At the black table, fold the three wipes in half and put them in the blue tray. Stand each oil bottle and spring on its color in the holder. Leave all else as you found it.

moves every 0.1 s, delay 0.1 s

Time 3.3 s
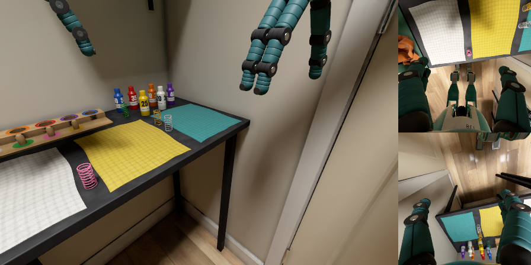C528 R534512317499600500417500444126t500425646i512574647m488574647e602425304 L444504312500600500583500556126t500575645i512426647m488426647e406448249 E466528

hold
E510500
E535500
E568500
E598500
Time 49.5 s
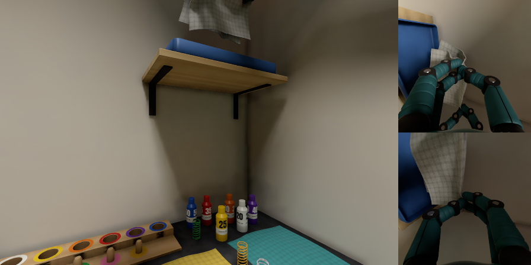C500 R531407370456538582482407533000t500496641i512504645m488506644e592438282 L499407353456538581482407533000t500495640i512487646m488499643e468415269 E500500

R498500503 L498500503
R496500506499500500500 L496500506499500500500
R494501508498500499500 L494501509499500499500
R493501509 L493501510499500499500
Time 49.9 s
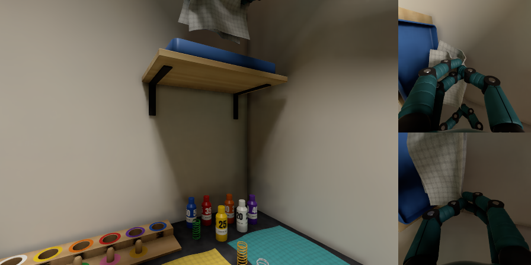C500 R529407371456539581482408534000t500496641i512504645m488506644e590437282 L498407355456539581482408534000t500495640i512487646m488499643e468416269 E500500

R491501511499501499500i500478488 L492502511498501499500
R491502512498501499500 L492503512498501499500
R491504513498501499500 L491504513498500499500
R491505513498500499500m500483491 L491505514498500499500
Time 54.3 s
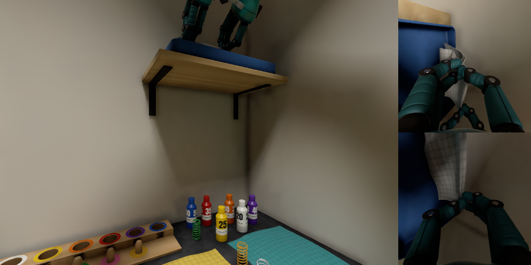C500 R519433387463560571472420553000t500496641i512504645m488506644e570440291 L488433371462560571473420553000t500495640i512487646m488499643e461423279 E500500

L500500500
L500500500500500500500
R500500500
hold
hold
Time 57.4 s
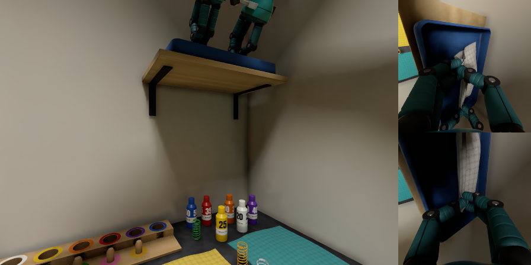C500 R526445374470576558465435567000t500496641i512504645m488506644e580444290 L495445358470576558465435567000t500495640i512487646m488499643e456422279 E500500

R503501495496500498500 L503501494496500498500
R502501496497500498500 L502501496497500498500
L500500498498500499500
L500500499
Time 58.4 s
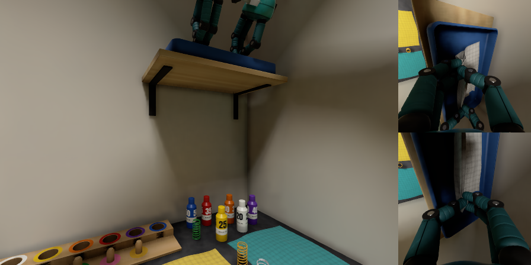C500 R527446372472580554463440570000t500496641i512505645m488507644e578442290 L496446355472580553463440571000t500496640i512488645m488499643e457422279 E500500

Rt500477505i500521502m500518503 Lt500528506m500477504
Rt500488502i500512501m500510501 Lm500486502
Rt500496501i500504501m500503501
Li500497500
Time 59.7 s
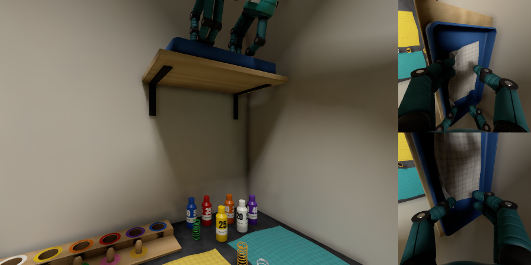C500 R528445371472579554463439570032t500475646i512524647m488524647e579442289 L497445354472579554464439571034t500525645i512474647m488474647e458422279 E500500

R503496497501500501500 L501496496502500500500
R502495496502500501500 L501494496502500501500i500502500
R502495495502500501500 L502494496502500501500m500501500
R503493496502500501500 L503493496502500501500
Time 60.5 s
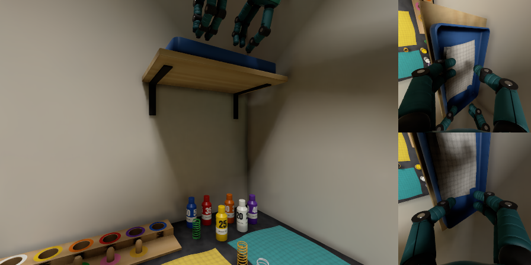C500 R530439367470576558465435567032t500475646i512524647m488524647e584440287 L498439351470576558465435567032t500525645i512476647m488476647e458419276 E500500

R502491496501500501500 L502491496501500501500
R502493497 L502493497
R500497498501500500500
R500500500
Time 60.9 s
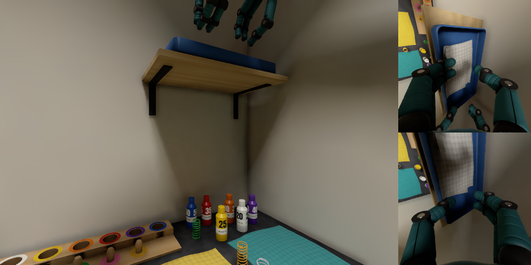C500 R530436366469575559465433566032t500475646i512524647m488524647e585439286 L499436350469575559466433566032t500525645i512476647m488476647e460418275 E500500

hold
hold
R500500500499501502500
R500499500499503504500
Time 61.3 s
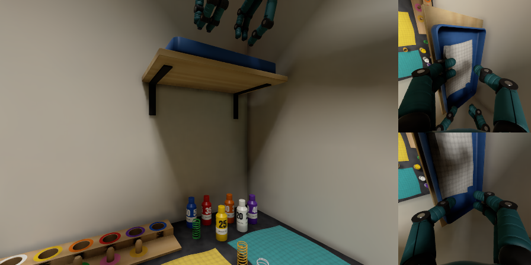C500 R531436366469574559466433566032t500475646i512524647m488524647e586439286 L499436349469575559466433566032t500525645i512476647m488476647e460418274 E500500

R500499500498505506500
R500499500498507506500
R499499501498508507500
R499499501498508509500
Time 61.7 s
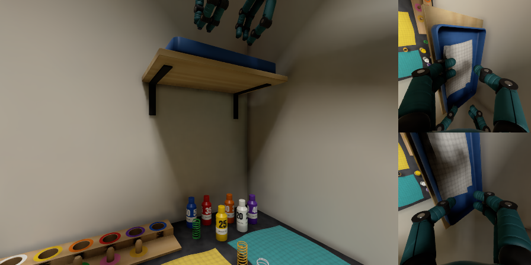C500 R530435366468573560477432570032t500475646i512524647m488524647e586440286 L499436349469575559466433566032t500525645i512476647m488476647e460418274 E500500

R499499501497509510500
R499499502497510511500
R498500502497511511500
R498500503496511512500
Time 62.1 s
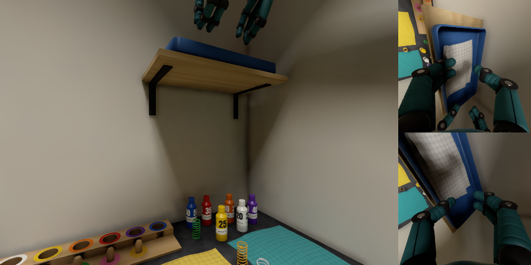C500 R530435367465570562498434575032t500475646i512524647m488524647e587441286 L499436349469575559466433566032t500525645i512476647m488476647e460418274 E500500

R497499504496511513500
R497499504497512513500e503500500
R496500504497513513500
R496499504496513513500
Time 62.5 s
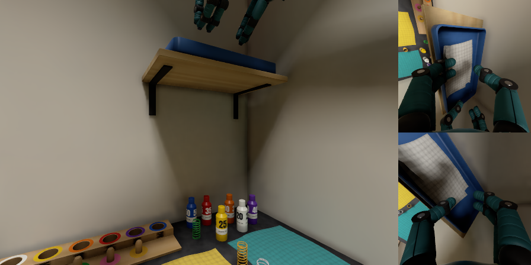C500 R529435368464567565524440576032t500475646i512524647m488524647e588442286 L499436349469575559466433566032t500525645i512476647m488476647e460418274 E500500

R495501506495512513500
R495500506496513514500
R495501506496513514500
R494500506496512513500
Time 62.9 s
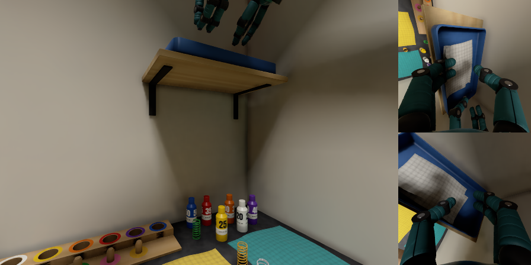C500 R526435371463564568550452572032t500475646i512524647m488524647e587443287 L499436349469575559466433566032t500525645i512476647m488476647e460418274 E500500

R494501508496512513500
R493503509495511512500
R491507510495510511500
R490510512495510511500
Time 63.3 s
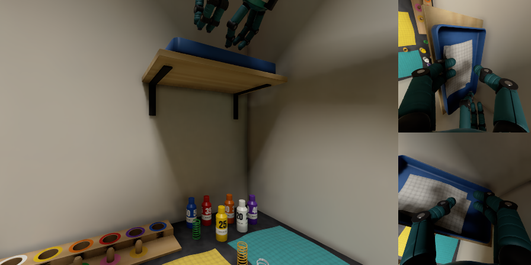C500 R524436374463562569568467566032t500475646i512524647m488524647e585445288 L499436349469575559466433566032t500525645i512476647m488476647e460418274 E500500

R489514513495509510500
R488516514495508509500
R488516514495508509500
R488515514496507508500
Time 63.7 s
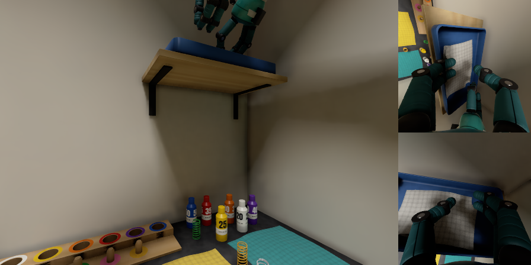C500 R519442380464562570581485556032t500475646i512524647m488524647e580447291 L499436349469575559466433566032t500525645i512476647m488476647e460418274 E500500

R490514513497506507500
R491513511497505506500
R493510509497505505500
R494508507498504504500
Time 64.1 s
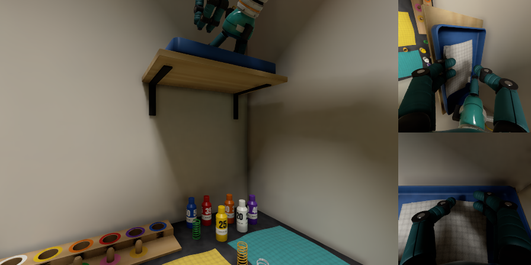C500 R514448386463562570587496549032t500475646i512524647m488524647e575450294 L499436349469575559466433566032t500525645i512476647m488476647e460418274 E500500

R497505504
hold
hold
hold
hold
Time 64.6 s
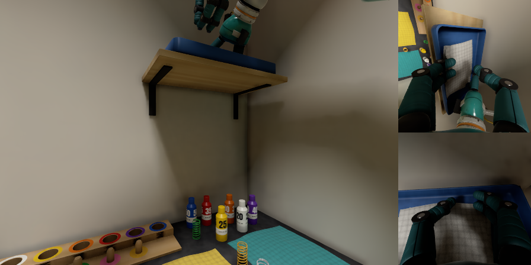C500 R513450387464562570588499547032t500475646i512524647m488524647e573451294 L499436349469575559466433566032t500525645i512476647m488476647e460418274 E500500

R499502500e502498499
R499504500
R499505500
R499506500
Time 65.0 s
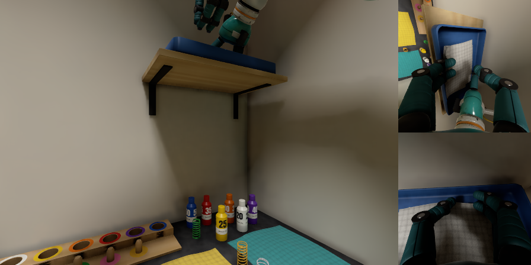C500 R513450387464562570588499547032t500475646i512524647m488524647e574451294 L499436349469575559466433566032t500525645i512476647m488476647e460418275 E500500

R499506500
R500505500
R500503500
hold
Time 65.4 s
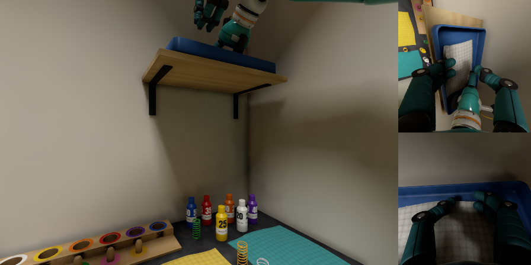C500 R512453387464562570588499547032t500475646i512524647m488524647e575452294 L499436349469575559466433566032t500525645i512476647m488476647e460418274 E500500

hold
R500501500
R500502500
R501502500
R503502499
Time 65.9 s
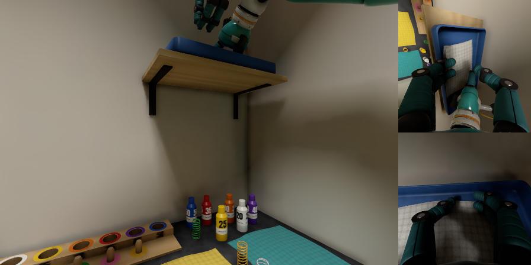C500 R512453387464561570588499547032t500475646i512524647m488524647e575453295 L499436349469575559466433566032t500525645i512476647m488476647e460418274 E500500

R505502499
R506502499m500501500
R506501499
R507501499m500502500
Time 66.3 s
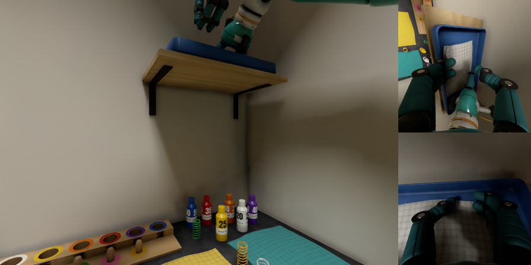C500 R514453387464561570588499547031t500475646i512524647m488522646e577453294 L499436349469575559466433566032t500525645i512476647m488476647e460418275 E500500

R508501499
R508501499
R507501499m500503500
R505501499
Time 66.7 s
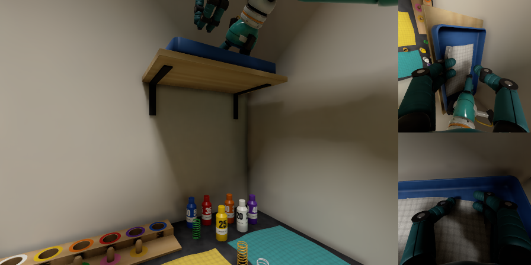C500 R518453386464561570588499547032t500475646i512524647m488523646e579454294 L499436349469575559466433566032t500525645i512476647m488476647e460418275 E500500

R503501499m500503501
hold
hold
hold
R501497501
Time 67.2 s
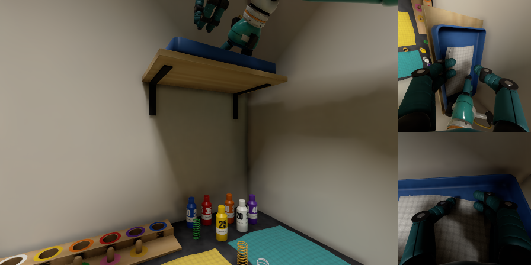C500 R518453386464561570588499547032t500475646i512524647m488524646e581454293 L499436349469575559466433566032t500525645i512476647m488476647e460418275 E500500

R501494500
R503491497500500501500m500501500
R507492493m500499500
R513495490
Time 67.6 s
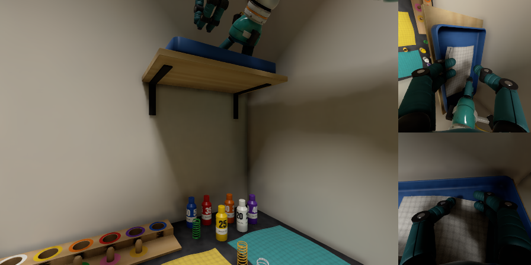C500 R520451385463561570588500547033t500475646i512524647m488526647e580453293 L499436349469575559466433566032t500525645i512476647m488476647e460418274 E500500

R515498490
R513500492m500499500
R509502493
R505502495
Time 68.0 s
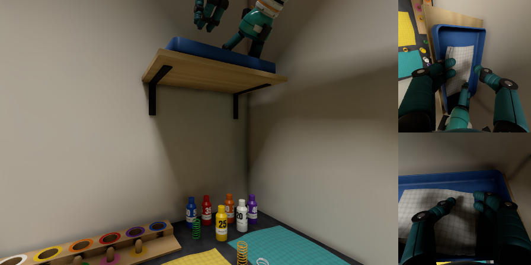C500 R525450381463561570588500547032t500475646i512524647m488524647e587453291 L499436349469575559466433566032t500525645i512476647m488476647e460418274 E500500

hold
hold
hold
R500504503
R500507504
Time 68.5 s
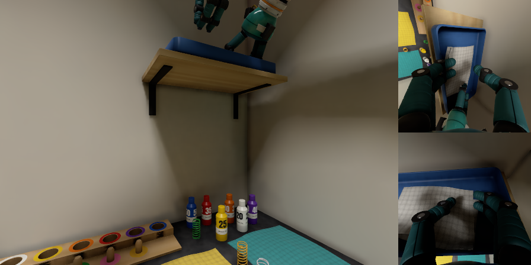C500 R526450380463561570588500547032t500475646i512524647m488524647e589454290 L499436349469575559466433566032t500525645i512476647m488476647e460418274 E500500

R500509503
R500507501
hold
R500503501
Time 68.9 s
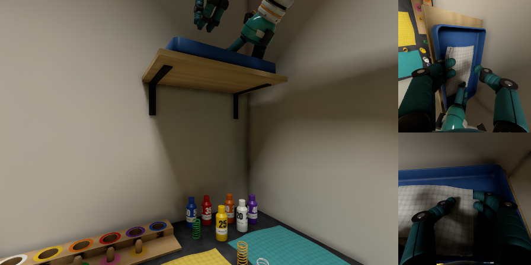C500 R526453381463561570588500547032t500475646i512524647m488524647e589456290 L499436349469575559466433566032t500525645i512476647m488476647e460418274 E500500

R499503502
R498503504500500500500
R497503506e498499500
R496503507501500501500
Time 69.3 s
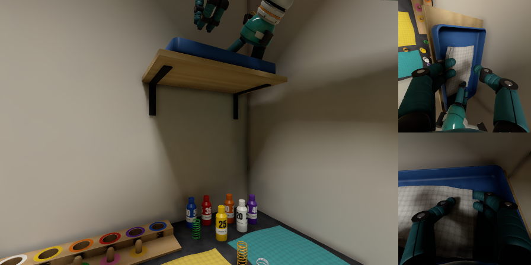C500 R526453382463561570588499547032t500475646i512524647m488523646e588456291 L499436349469575559466433566032t500525645i512476647m488476647e460418275 E500500

R496502508501500501500
R495502509501500501500 L500499500501500500500
R494502509502500501500m500502501
R494502508502500501500
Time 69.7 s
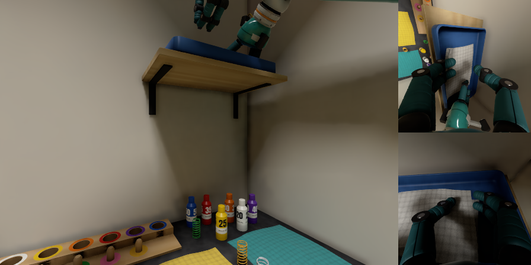C500 R524453385463559572588499547032t500475646i512524647m488523646e587455292 L499435349469574559466433566032t500525645i512476647m488476647e460417275 E500500

R495502509502500501500
R496502509501500501500
R496502508501500501500
R495502507501500501500m500502500
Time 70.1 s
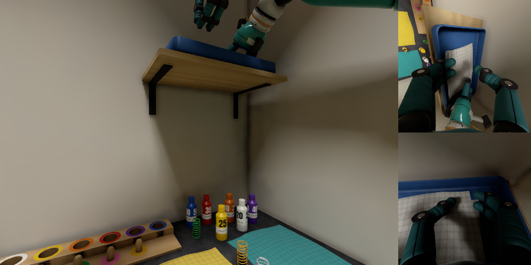C500 R522453388462556573588499547032t500475646i512524647m488524647e584456293 L499435349469574559466433566032t500525645i512476647m488476647e460417275 E500500

R496502506501500501500
R497502505501500501500
R498502504
hold
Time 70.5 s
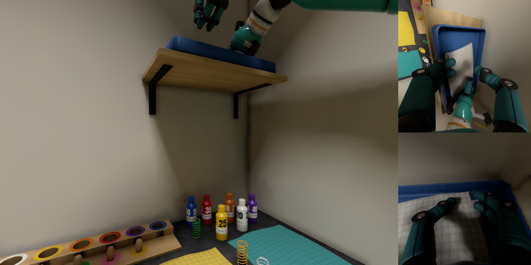C500 R521453391461555574589500546032t500475646i512524647m488524646e582456294 L499435349469574559466433566032t500525645i512476647m488476647e460417275 E500500

Rm500501501
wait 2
R499502502
R498502503501500501500m500500501
R497502504502500501500
R497502504502500501500
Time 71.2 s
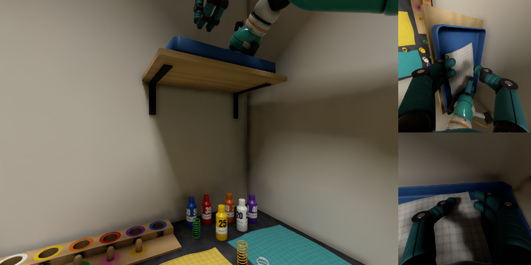C500 R520453391461554575589500546032t500475646i512524647m488525647e582457294 L499435349469574559466433566032t500525645i512476647m488476647e460417275 E500500

R496502505
R496502505501500501500
R496502504501500501500
R497502503501499501500m500500499
